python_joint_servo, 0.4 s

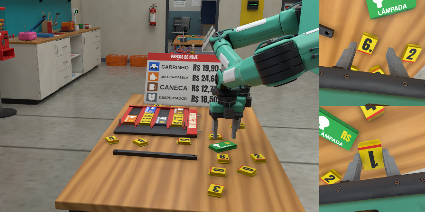R joints 70 27 -105 120 -118 80 -66, 386 -53 939, 1 -1 -100, -27 -96 0, 39. L joints 76 33 -106 112 -110 73 2, 464 101 946, 0 0 -100, -99 -13 0, 58. Torso joints 797. Base. Camera 683 1307 1403, 1 -96 -28, -100 -2 1
right.servo_j([1.217, 0.468, -1.824, 2.086, -2.066, 1.393, -1.160])
right.gripper.move(0.039)
left.servo_j([1.330, 0.570, -1.851, 1.956, -1.928, 1.279, 0.031])
left.gripper.move(0.058)
torso.move(0.797)
base.move(0.000, 0.000, 0.000)

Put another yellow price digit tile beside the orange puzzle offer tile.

right.servo_j([1.287, 0.558, -1.793, 1.891, -1.939, 1.313, -1.521])
right.gripper.move(0.029)
left.servo_j([1.308, 0.635, -1.877, 2.072, -1.994, 1.284, 0.094])
